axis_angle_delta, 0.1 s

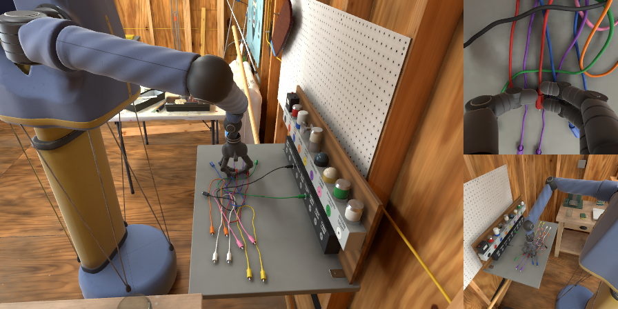R 617 118 7, 6 8 -100, -96 -25 -8, 5, tips 0 -17 159, 15 8 161, -15 14 160. Base. Camera 874 -969 837, -21 81 -54, 97 26 1

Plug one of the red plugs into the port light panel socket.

position: 0.0 0.0 0.0; gripper: 0.0; thumb: 0.0 0.7 -0.3; index: 0.0 -0.6 -0.3; middle: 0.0 -0.6 -0.2
base: 0.0 0.0 0.0
